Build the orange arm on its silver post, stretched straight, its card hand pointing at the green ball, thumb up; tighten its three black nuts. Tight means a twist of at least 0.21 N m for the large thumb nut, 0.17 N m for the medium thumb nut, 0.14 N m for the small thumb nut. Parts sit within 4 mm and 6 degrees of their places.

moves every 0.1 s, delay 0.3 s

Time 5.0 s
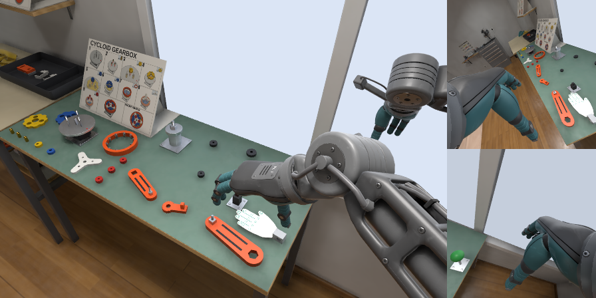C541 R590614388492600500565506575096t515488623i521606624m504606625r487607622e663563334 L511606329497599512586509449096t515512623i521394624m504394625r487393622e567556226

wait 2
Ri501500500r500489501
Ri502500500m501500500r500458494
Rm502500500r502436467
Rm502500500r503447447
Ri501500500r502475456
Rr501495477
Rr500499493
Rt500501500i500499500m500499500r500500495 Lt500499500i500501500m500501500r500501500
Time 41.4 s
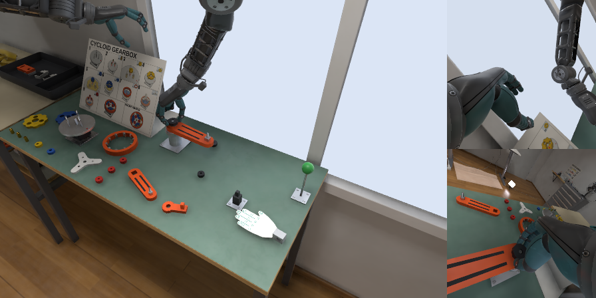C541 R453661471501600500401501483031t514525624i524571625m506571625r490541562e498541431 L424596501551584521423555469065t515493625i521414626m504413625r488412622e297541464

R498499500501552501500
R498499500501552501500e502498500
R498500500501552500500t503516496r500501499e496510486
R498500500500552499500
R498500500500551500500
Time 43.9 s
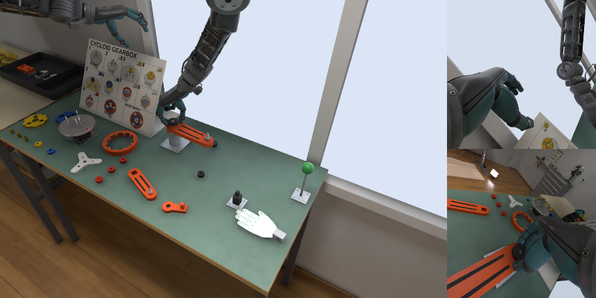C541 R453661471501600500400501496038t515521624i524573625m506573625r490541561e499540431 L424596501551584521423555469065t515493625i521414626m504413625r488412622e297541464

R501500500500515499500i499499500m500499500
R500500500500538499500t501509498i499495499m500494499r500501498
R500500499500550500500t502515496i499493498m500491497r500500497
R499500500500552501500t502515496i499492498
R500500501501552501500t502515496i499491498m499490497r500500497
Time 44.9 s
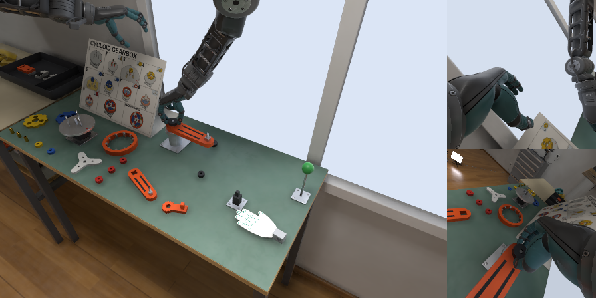C541 R452661471501600499407501538030t515525624i524570625m506571625r490541562e506540423 L424596501551584521423555469065t515493625i521414626m504413625r488412622e297541464

R499500501500551499500
R499500501500551499500
R499500501500551499500t503517496r500501498e478523480
R499500500501548499500t502513497i499495499m500494498r500501499
R500500500501533499500t501504500i500498500m500498500
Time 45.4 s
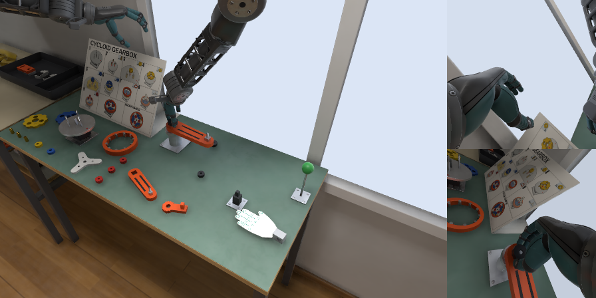C541 R452661471499600499475500597030t514524624i524569625m506571625r490541558e507542417 L424596501551584521423555469065t515493625i521414626m504413625r488412622e297541464

R500500500500512499500t500499500i500501500m500501500r500499501
R500500500500484500500t500497500i500502500m500502500e510492506
R501500500500462500500
R502500500500451500500e525477517
R500500500500448500500t500499500
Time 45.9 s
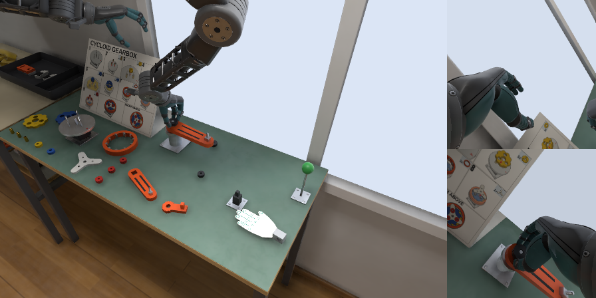C541 R452661471499600500540501592032t514524624i524570625m506572626r490542556e497551410 L424596501551584521423555469065t515493625i521414626m504413625r488412622e297541464

R501500501500448501500r500500501
R501500500500448501500t500499500r500500503
R501499501500448501500
R500500500499448500500r500499504
R501500500499448500500i500501500r500499504
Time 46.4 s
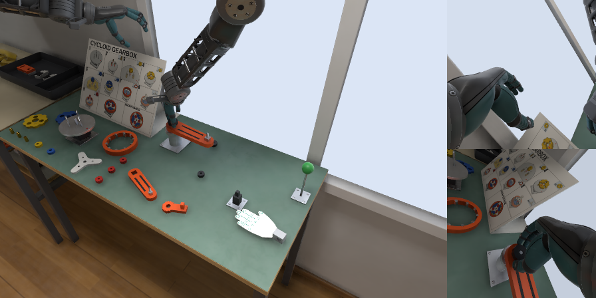C541 R452661471500600500470500595037t514521624i524572625m506574626r490541557e507541418 L424596501551584521423555469065t515493625i521414626m504413625r488412622e297541464

R501500501500447500500t501500500r500499504e484506516
R501500500500448500500
R500500500499448500500r500500502
R500500501499448500500
R500500501499451500500
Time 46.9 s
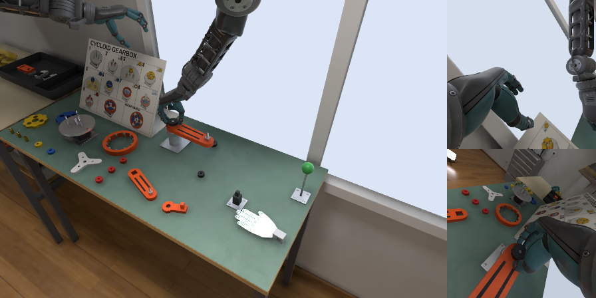C541 R452661471500600500406500533037t514521624i524572625m506574626r490540562e505540425 L424596501551584521423555469065t515493625i521414626m504413625r488412622e297541464

R500499501499469500500
R500499501500488500500r500500501
R501500499500497499500
hold
hold
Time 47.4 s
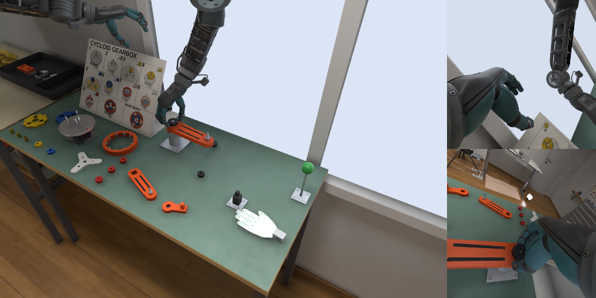C541 R452661471500600500416500446038t515521624i524573625m506574626r490540565e490541438 L424596501551584521422555469065t515493625i521414626m504413625r488412622e297541464

R500500501500498500500t500504500i500496500m500494499
R499500501500500500500
R499501500500517500500t500504500i500496500m500499500
R500501500500538500500i499500500m500499500
R501500499500549500500t501509498i499497499m500498499r500501498
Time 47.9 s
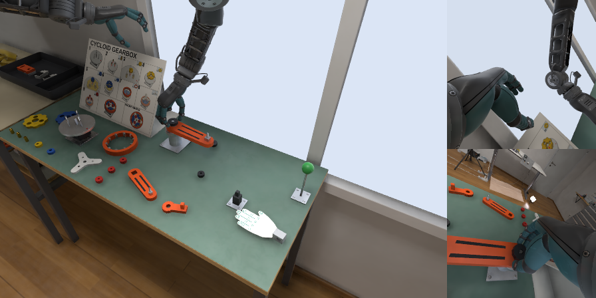C541 R453661471501600500418501443037t515521624i524573625m506574626r490540566e489541439 L424596501551584521423555469065t515493625i521414626m504413625r488412622e297541464

R500500500500552500500t502514497i498494499m500493498r500500497
R500500500501552501500t502515496i499492498m500492497
R499500500501552501500t502516496i499490498m500491497r500500497
R499499500501551500500m500492498r500500497
R498499501501551500500
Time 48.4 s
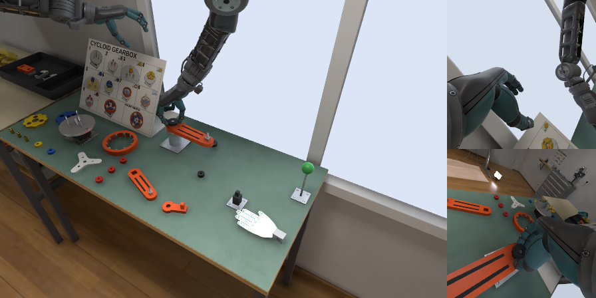C541 R452661471501600499400501502031t515525624i524571625m506571625r490541564e501541428 L424596501551584521423555469065t515493625i521414626m504413625r488412622e297541465

R498499501501551500500r500500497e502499498
R498499500501551500500i498492499
R499500500500551500500
R499500500500551500500t504517496r500501498
R499500500500551499500
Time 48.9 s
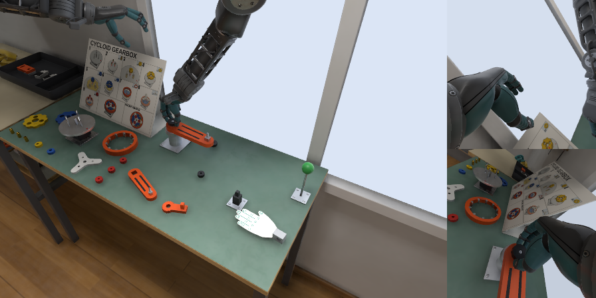C541 R452661471500600499434500575030t514524624i525569625m506569625r490540561e508539422 L424596501551584521423555469065t515493625i521414626m504413625r488412622e297541464

R498500500500548499500t503512497i499495498m500495498
R498500500500533499500t500504499i500498499m500498499r500499501e479515491
R498500500500512499500t499499500i500501500m500501500
R499500501501484500500t500496500i500502500m500502500
R500500500500462500500m500502500e522483510
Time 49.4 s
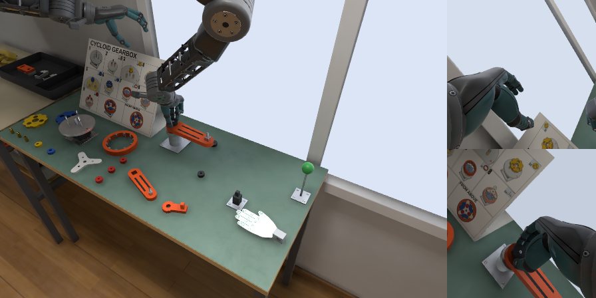C541 R452661471499600499529501596030t515524624i524570626m506570625r490541557e500550410 L424596501551584521422555469065t515493625i521414626m504413625r488412622e297541465

R501499500500451500500i500502500
R501499501500448500500t500499500e522477521
R501500500500448501500i500501500r500500501
R501500501499448501500r500500503
R500501500499449500500r500500504
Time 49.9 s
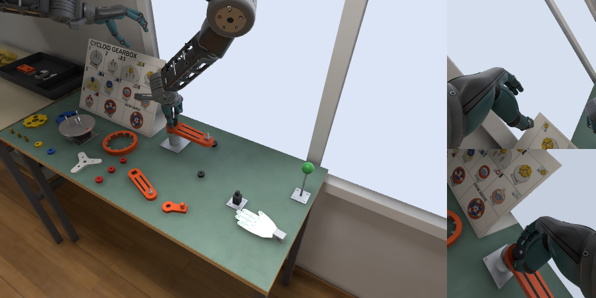C541 R452661471500600500497500600037t514521624i524573625m506573625r490540558e504545413 L424596501551584521423555469065t515493625i521414626m504413625r488412622e297541464

R501500501500449500500r500500504
R501500500499448500500t501500500i499500500r500500504
R501500500499448500500
R500500502499449501500r500500502
R500500501499449501500
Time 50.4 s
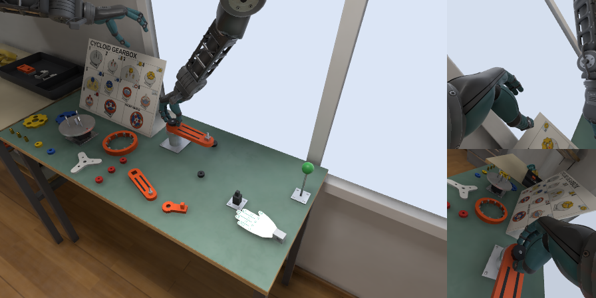C541 R452661471501600500418500558038t514521624i524574625m506573625r490540562e508539422 L424596501551584521423555469065t515493625i521414626m504413625r488412622e297541464

R500500502500449500500r500500501
R500500502500451500500t500504500i500495500m500495500
R499500501499467500500
Ri500495500m500500499e488504503
R501500500500515499500i500499500m500499499
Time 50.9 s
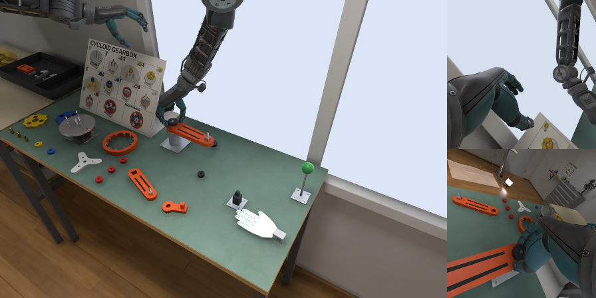C541 R452661471500600500403500478038t515521624i523574625m506573625r490540565e495540435 L424596501551584521423555469065t515493625i521414626m504413625r488412622e297541464

R501500499500538499500t500508499i500496499m500496499r500500498
R501500499500550500500t502515497i499493498m500492498r500500497
R500500500500552500500t503516496i499492498m500491497
R500500501501552500500t503517496i499491498m500489497r500500497
R499500501501552500500r500500497
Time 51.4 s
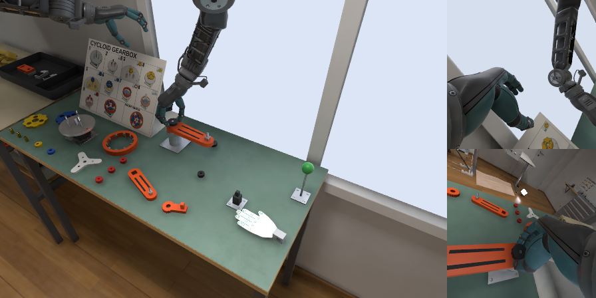C541 R452661471501600500406501465033t514523624i524571626m506572625r490540566e495542435 L424596501551584521423555469065t515493625i521414626m504413625r488412622e297541465

R499499501501553501500
R499499501501552501500m499490497r500500497
R499499501501552500500e502497501
R499500501501551500500t502516496i498493499m499491497r500501497e496509486
R499500500500551500500
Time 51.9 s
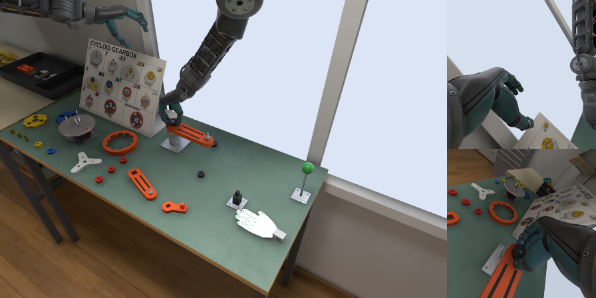C541 R452661471500600499416501554030t515524624i524569625m507570625r490540561e508540422 L424596501551584521423555469065t515493625i521414626m504413625r488412622e297541465

R499500500500551500500t501515497i499495499m500492498r500501498
R499500500500551499500t501514497m500493498r500501499
R499500500500548499500t501510498i500496499m500495498
R499500499500533499500t501503499i500499499m500498499e479515491
R499500499500512499500t501499500i499501500m500501500r500499501
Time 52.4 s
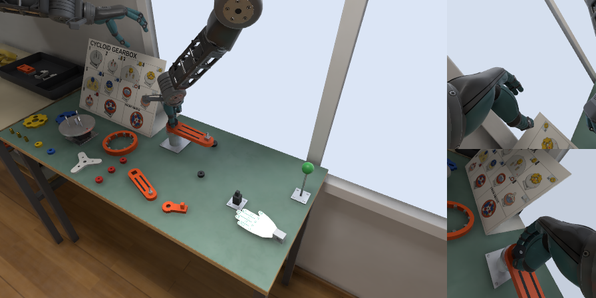C541 R452661471499600500493500600031t515524624i523569626m506570625r490541557e505545415 L424596501551584521423555469065t515493625i521414626m504413625r488412622e297541465

R500500500500484500500t501496500i499503500m500502500
R500500500500462500500t501496500e522484509
R501500500500451500500
R501500501500449500500e521478520
R501500500500448501500i500501500r500500503
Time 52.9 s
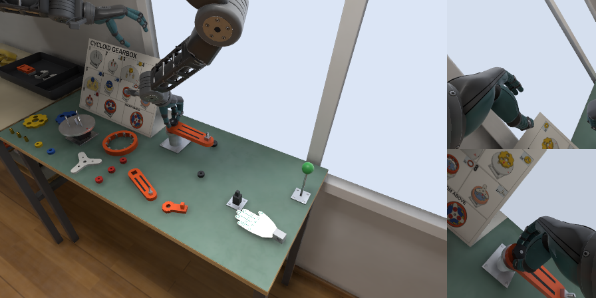C541 R451661471499600500531501595034t515523624i523571626m506572626r490541557e499550410 L424596501551584521422555469065t515493625i521414626m504413625r488412622e297541464

R501500501500448501500r500499505
R500500500499448501500r500499506
R500500500499448500500t500501500r500500505
R501500501500448500500r500500504
R501500501500448500500
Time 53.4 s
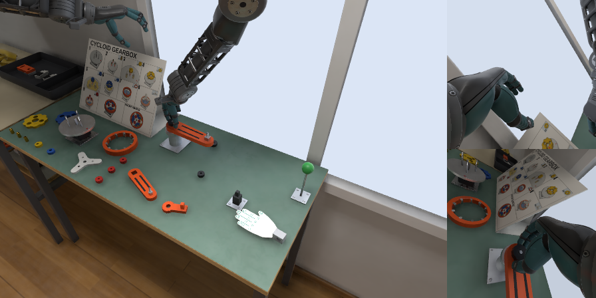C541 R452661471500600500445500583039t515520624i523573626m506573626r490540560e508540419 L424596501551584521423555469065t515493625i521414626m504413625r488412622e297541464

R501500501499448500500
R500499502499448500500
R499499501499448500500
R500500501499452500500
R500500501499469500500
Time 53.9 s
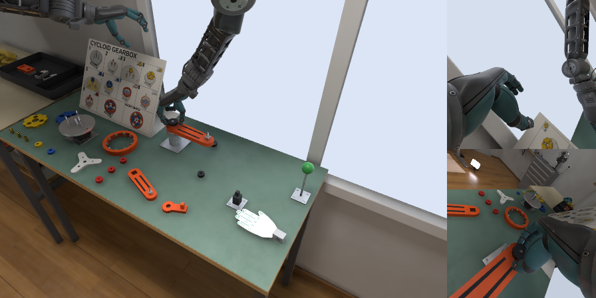C541 R452661471501600500401501515038t515520624i523574626m506573625r490540566e502540429 L424596501551584521423555469065t515493625i521414626m504413625r488412622e297541464

hold
hold
R500500501500500500500
hold
hold
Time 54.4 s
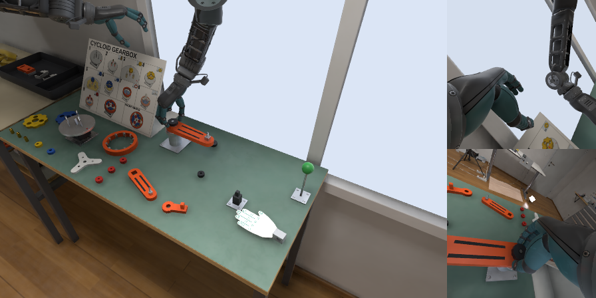C541 R453661471500600500417500444038t515521624i523574626m506573626r490540566e488541440 L424596501551584521423555469065t515493625i521414626m504413625r488412622e297541464

R500499499500498500500t500504500i501494500m500494500
R500499499500499500500e502503495
R500500499500517500500t500504500i500495500m500499500e516504483
R501501499500538500500i499499499m500498498
R501500499500549500500t501510498i499497499m500496498r500501498
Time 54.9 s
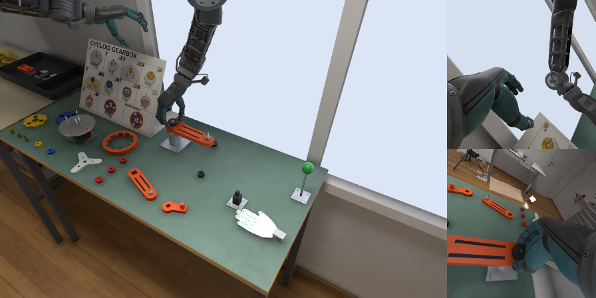C541 R452661471500600500418500443037t515521624i523573626m506573626r490540566e488541440 L424596501551584521423555469065t515493625i521414626m504413625r488412622e297541464

R499500501500552500500t502516496i499493498m499491497r500500497
R500500501501552500500
R500500501501552500500t502516496i499491498m500490497r500500497
R499499501501551500500r500500497
R498499502501551501500e509491502
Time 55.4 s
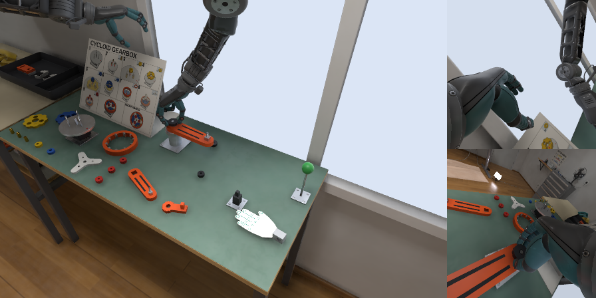C541 R452661471501600499400501502031t515524624i524570625m506571625r490540564e501542427 L424596501551584521423555469065t515493625i521414626m504413625r488412622e297541464

R499499502501551501500r500500497e502497502
R499499501501551500500e497509487
R499500501500551499500
R500500500500551499500t501517496i498494499m499492498r500501498
R500500500500551499500
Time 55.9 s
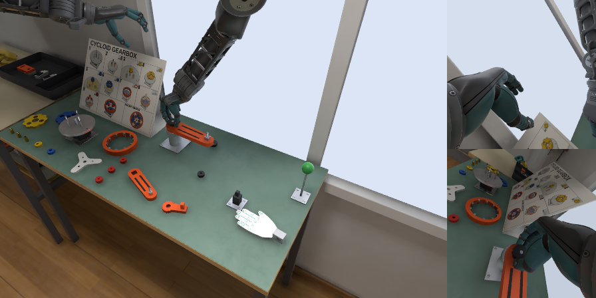C541 R452661471499600499434500575030t515524624i524568625m507570625r490540561e508539422 L424596501551584521423555469065t515493625i521414626m504413625r488412622e297541464

R500500500500548499500t502513497i499495499m500494498
R500500500500533499500t501504499i500498499m500497499r500499501e479515491
R500500500500513499500t500498500i501500500m501500500
R501500500500485499500t500496500i500502500m500502500
R501500500500462500500i500502500e523483510
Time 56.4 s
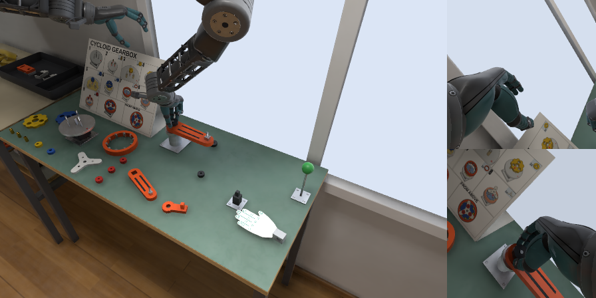C541 R451661471499600500528501596030t515524624i524569625m506571626r490541557e499550410 L424596501551584521422555469065t515493625i521414626m504413625r488412622e297541465

R501500500500450500500
R500500500500448501500e522477520
R500500499500448501500i500501500r500500501
R502499501500448501500r500500504
R501500500500448500500r500500505
